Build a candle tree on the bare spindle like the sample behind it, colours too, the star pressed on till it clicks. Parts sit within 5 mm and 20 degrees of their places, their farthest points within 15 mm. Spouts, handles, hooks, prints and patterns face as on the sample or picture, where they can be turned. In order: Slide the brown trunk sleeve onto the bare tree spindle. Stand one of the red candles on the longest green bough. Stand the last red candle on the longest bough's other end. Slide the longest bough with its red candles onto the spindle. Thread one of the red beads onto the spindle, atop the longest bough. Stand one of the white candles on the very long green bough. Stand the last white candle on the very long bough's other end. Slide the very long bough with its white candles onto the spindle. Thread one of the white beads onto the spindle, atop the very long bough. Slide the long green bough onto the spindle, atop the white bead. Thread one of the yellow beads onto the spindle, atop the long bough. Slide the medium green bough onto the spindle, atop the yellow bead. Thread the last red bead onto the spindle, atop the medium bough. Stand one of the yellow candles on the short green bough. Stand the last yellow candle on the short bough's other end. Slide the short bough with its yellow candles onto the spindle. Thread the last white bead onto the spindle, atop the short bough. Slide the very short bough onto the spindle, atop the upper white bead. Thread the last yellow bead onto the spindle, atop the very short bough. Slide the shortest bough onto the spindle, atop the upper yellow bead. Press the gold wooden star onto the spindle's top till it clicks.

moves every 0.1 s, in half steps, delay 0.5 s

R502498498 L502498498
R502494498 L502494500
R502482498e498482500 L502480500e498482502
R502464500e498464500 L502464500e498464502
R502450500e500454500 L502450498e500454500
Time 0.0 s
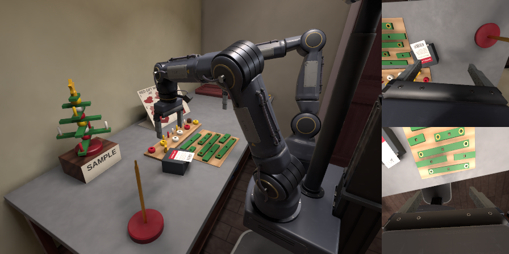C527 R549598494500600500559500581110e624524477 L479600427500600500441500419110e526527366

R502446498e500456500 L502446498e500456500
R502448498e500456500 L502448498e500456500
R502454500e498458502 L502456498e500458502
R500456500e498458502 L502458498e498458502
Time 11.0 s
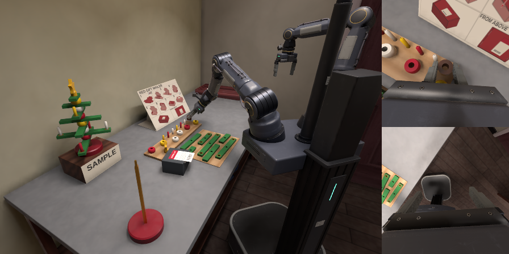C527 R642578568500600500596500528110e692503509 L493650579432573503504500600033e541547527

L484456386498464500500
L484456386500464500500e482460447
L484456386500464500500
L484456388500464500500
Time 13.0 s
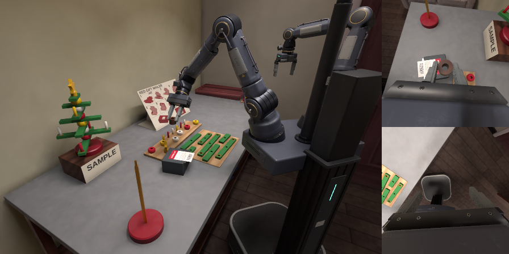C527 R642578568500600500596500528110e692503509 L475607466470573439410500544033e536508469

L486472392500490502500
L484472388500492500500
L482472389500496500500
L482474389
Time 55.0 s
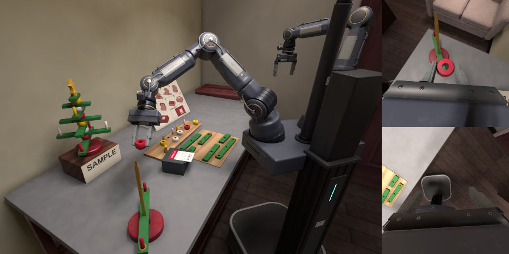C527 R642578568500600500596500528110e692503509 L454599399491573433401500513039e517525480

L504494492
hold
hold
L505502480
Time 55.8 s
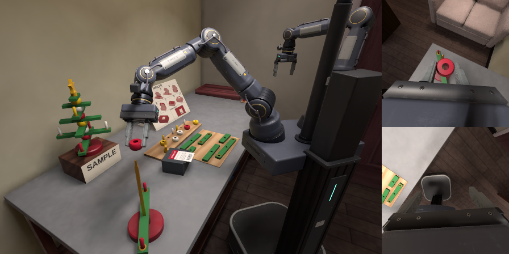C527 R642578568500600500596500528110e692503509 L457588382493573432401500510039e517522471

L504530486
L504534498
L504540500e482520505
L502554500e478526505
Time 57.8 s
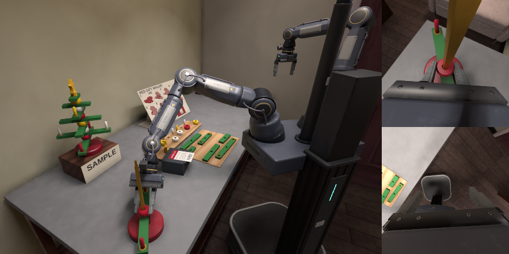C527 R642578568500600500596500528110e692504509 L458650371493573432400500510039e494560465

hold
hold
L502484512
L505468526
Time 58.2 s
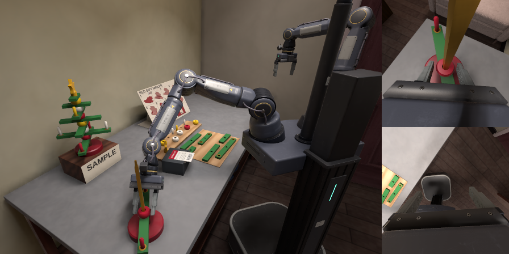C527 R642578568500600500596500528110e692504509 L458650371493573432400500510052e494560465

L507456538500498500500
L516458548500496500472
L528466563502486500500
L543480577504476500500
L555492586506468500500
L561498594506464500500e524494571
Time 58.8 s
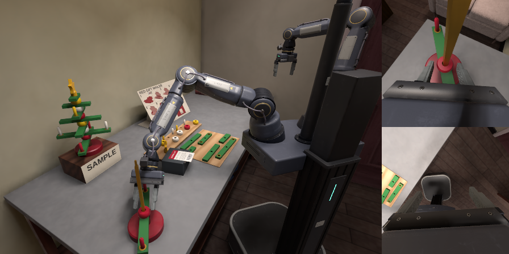C527 R642578568500600500596500528110e692504509 L459645376494573432400500510052e496556469

L557502598506462500500e526498569
L549502602506460502500e526502563
L539502603506460502500e526500553
L530502607506460502500e524502547
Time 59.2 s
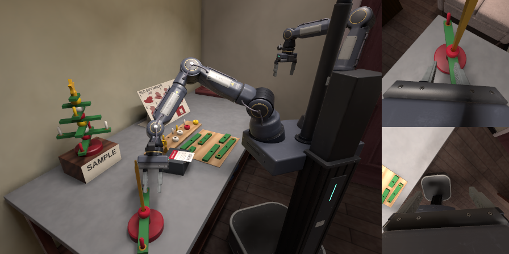C527 R642578568500600500596500528110e692504509 L466641391503575434400500495025e501550482

L516502610506462502500e521506541
L504502612506462502500e517510535
L498502612506462502500e513510528
L494502616506460504500e511510524
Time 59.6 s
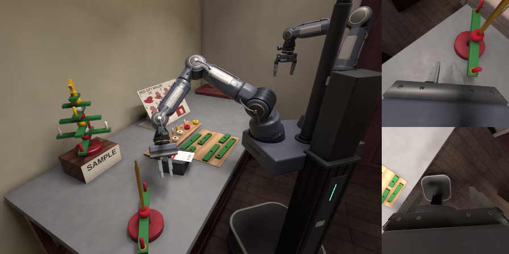C527 R642578568500600500596500528110e692503509 L477641412520578440405499468024e507549495

L494502616506460504500e511510522
L492502614506462504500e509512520
L492502612506462506500e507512516
L492502616506460506500e507512516
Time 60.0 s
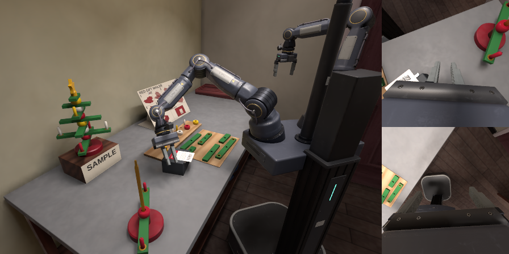C527 R642578568500600500596500528110e692503509 L478641436534580451418500443024e511550503

L492502618504460506500
L492502614504462506500
L492502616504462506500
L490502614504462506500e504516514
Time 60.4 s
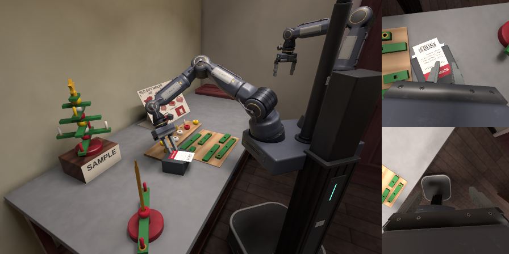C527 R642578568500600500596500528110e692503509 L477642460543583464437499423024e513553507

L490502614502462506500e504518514
L488500614502462506500e504518514
L490500614502462506500e504516512
L488500616502460508500e504518514
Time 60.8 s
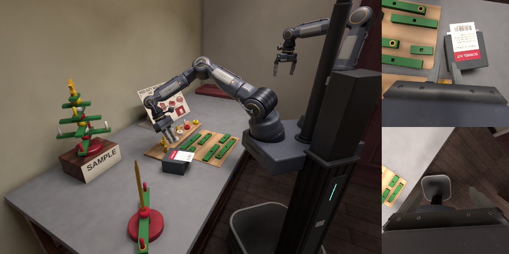C527 R642578568500600500596500528110e692503509 L475643485547586479461500408024e515554510

L490502612502460508500
L488502614500462506500
L488508608500464506500
L489516594500466506500
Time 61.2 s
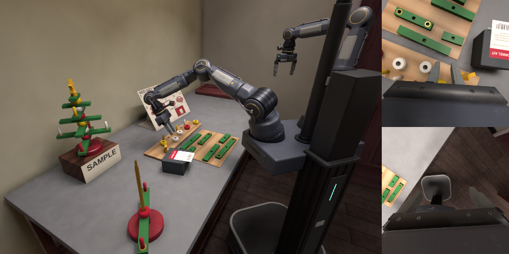C527 R642578568500600500596500528110e692503509 L473643509548588493487499401024e516558513

L494528560500478504500
L497534526500490502500
L498524504502496502500
hold
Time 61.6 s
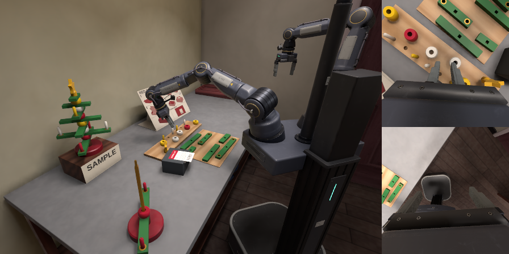C527 R642578568500600500596500528110e692503509 L470644533544590506514499401024e516563516

hold
hold
L502512500
L502528500
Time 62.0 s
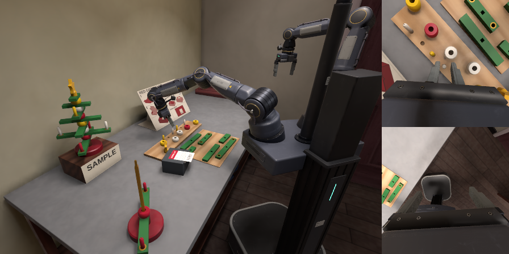C527 R642578568500600500596500528110e692503509 L469650542541590510525500403024e516568516

L502536500e496534504
L500534500
L502532498
L502526498
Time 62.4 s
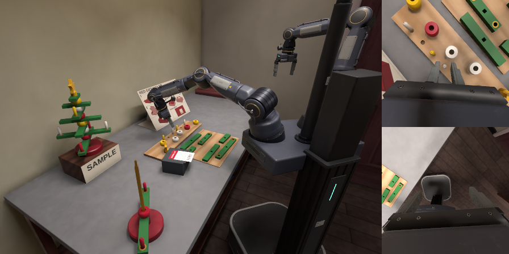C527 R642578568500600500596500528110e692503509 L469651542541591511525500403024e515568516

L502514498
hold
hold
L502498498500500500475
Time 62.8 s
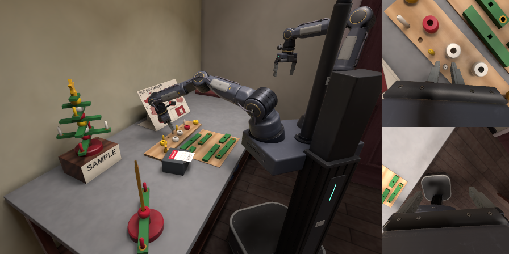C527 R642578568500600500596500528110e692503509 L469658542541591511525500403024e515574516

hold
hold
hold
hold
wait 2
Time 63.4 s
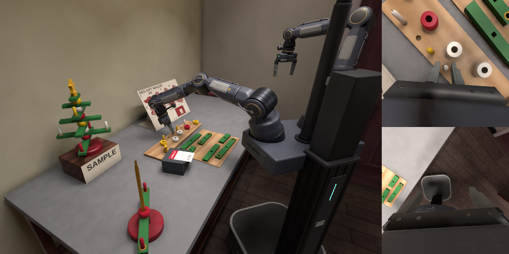C527 R642578568500600500596500528110e692503509 L469661542541591511525500403024e514576516

hold
L502482498
L504464498
L508454494
L514456488
L529460471
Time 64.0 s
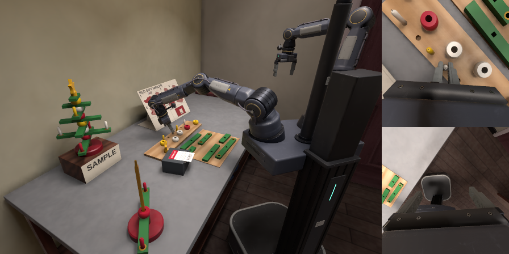C527 R642578568500600500596500528110e692503509 L469661542541591511525500403010e514576516

L549466454
L570474438e551428520
L582478427e555430516
L587480421e552430508
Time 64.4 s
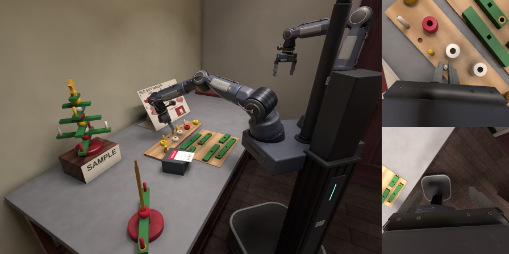C527 R642578568500600500596500528110e692503509 L470654541541591511525500403010e516568517

L585482421e544436499
L585486419e540442495
L585492419e534450491
L587500421e528458491
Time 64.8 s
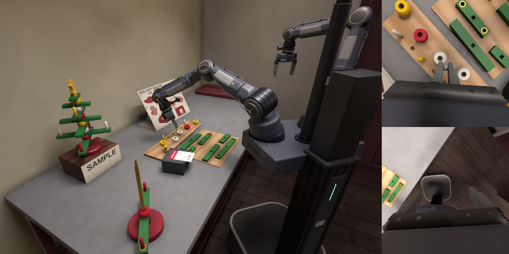C527 R642578568500600500596500528110e692503509 L481648531541591511525501403010e526553520

L586508423
L585514421
L582520423
L582526423e492494490
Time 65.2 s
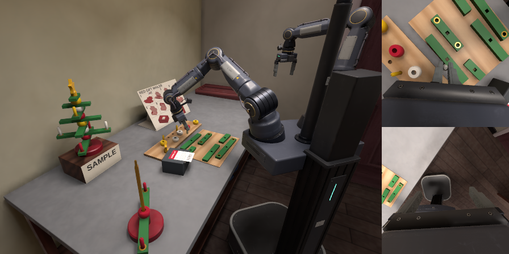C527 R642578568500600500596500528110e692504509 L498645514541591511525501403010e534540519

L574528430e484506495
L558522446
L539516463
L519508481
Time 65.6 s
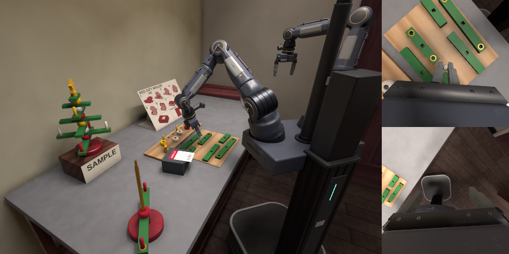C527 R642578568500600500596500528110e692503509 L516647498541591511525501403010e536534515

hold
hold
hold
hold
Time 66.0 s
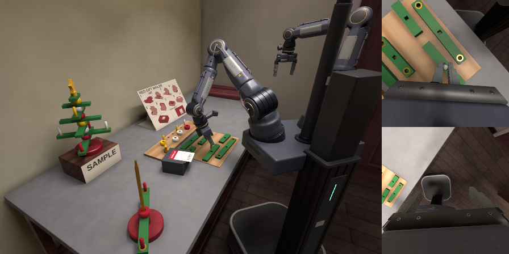C527 R642578568500600500596500528110e692503509 L530652485541591511525500403010e532535514

hold
L500500498
hold
hold
hold
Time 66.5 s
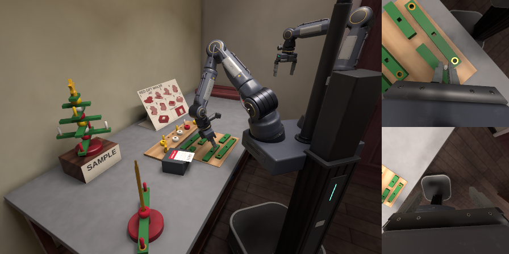C527 R642578568500600500596500528110e692503509 L531653484541591511525500403010e532535514

L514500488
L527504475
L533506471
L529508473
L519512483
L510514492
L504516498
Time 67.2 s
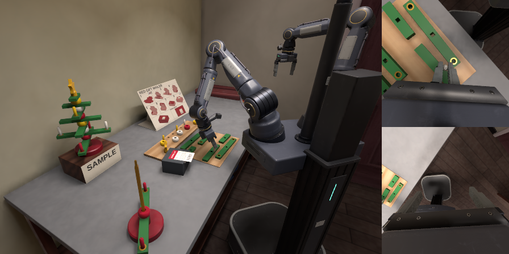C527 R642578568500600500596500528110e692503509 L533654482541591511525500403010e531536513

L500518498
L500520498
L500518500e492522510
L500512500
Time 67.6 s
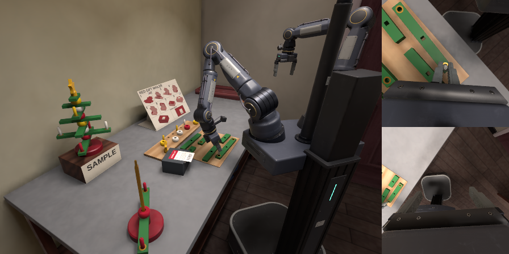C527 R642578568500600500596500528110e692503509 L537656478541590511525500403010e527537511

L502510500
hold
hold
L500504498
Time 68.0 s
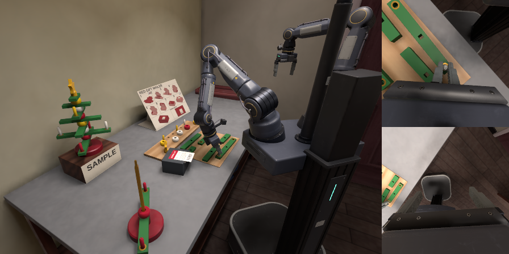C527 R642578568500600500596500528110e692503509 L537659478542590511525500403010e525541512

L500500498500500502514
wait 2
L500500500500500500500
L500496500
L494482496
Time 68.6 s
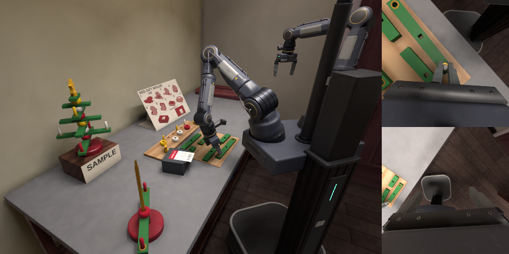C527 R642578568500600500596500528110e692504509 L537659478541590511525500403010e525541513

L484466497
L472458507500498500500
L463458527500494498500
L458470557502488494500
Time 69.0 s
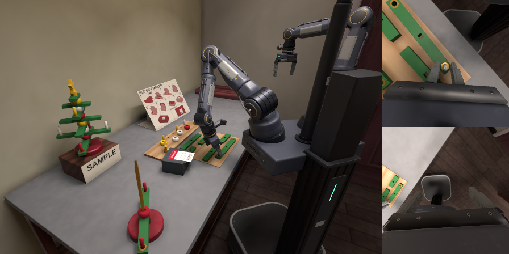C527 R642578568500600500596500528110e692503509 L537660478541591510525500403024e526541513

L457482581504482492500e525500521
L457490595504480492500e521510525
L455492602504478492500e515512522
L455492602504478492500e509512516
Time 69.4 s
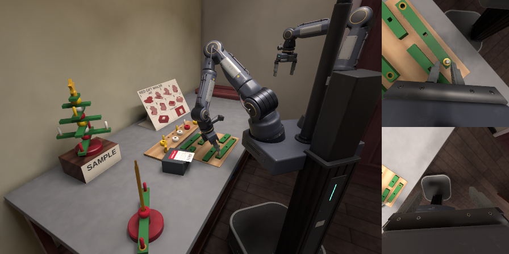C527 R642578568500600500596500528110e692503509 L532652480541590511527500404024e530534511

L455492602506478492500e504514514
L455492600506480494500e500516512
L453492602506480494500e496520512
L451490602506478494500e494522512
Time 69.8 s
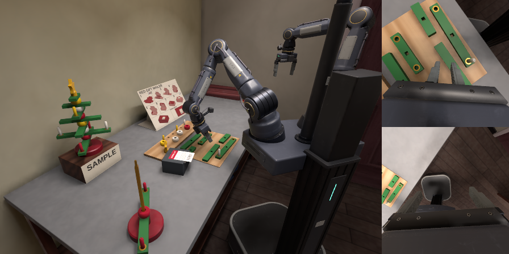C527 R642578568500600500596500528110e692503509 L522649499544588519539500408024e535535516

L453490600506478494500e492524512
L453490598508478494500e488526510
L453492602508478494500e484530509
L453492600508478494500e484530507
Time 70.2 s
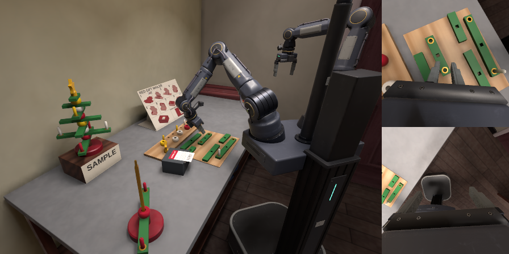C527 R642578568500600500596500528110e692504509 L513647521546585528552499415024e535539518

L453490600508480494500e484534509
L453490598508478496500e484536509
L453492598508478496500e482540509
L453500592506480496500
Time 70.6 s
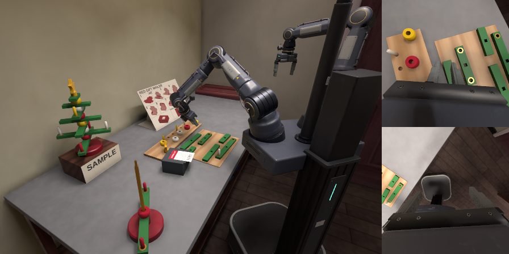C527 R642578568500600500596500528110e692503509 L503646543545581538565500424024e533544521

L459510583506482496500
L474524551506488500500
L487530522504492500500
L496520502
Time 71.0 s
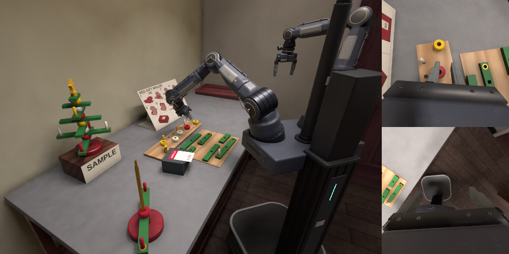C527 R642578568500600500596500528110e692503509 L494644564542577548576499434024e530552523

hold
hold
hold
hold
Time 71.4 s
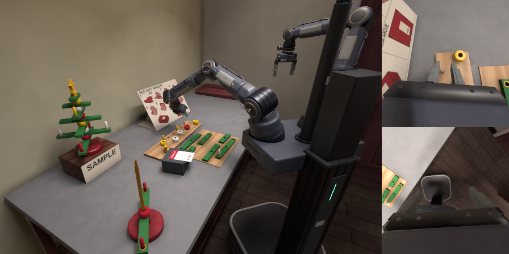C527 R642578568500600500596500528110e692503509 L488648576540574554581499441024e526561523

L500514500
L498528502
L500536500
L500534498
L500532498e498530504
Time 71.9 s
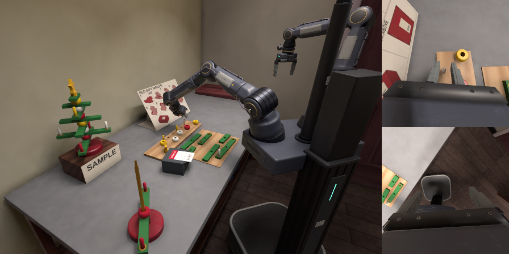C527 R642578568500600500596500528110e692503509 L488649576539574554581500442024e526561523

L502526500
L502514500
hold
hold
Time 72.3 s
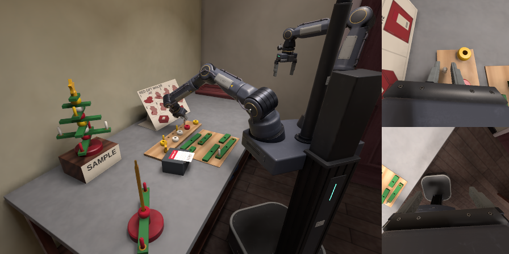C527 R642578568500600500596500528110e692503509 L487655577539574554581499442024e524566524

L502498496500500500475
hold
L502498498
hold
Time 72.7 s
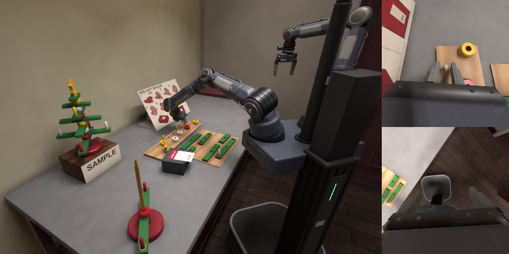C527 R642578568500600500596500528110e692503509 L487660577539574554581500442024e524570524

hold
hold
hold
hold
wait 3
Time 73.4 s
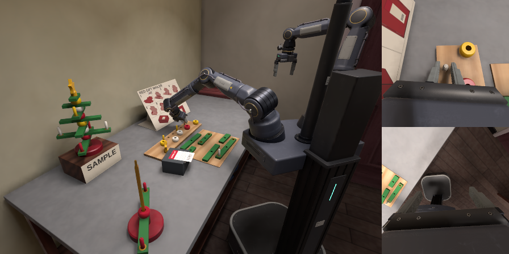C527 R642578568500600500596500528110e692503509 L487660577539574554581500442024e524570524

hold
L502484498
L502468498
L506456494500502502500
L514456490
L533468477500508500500
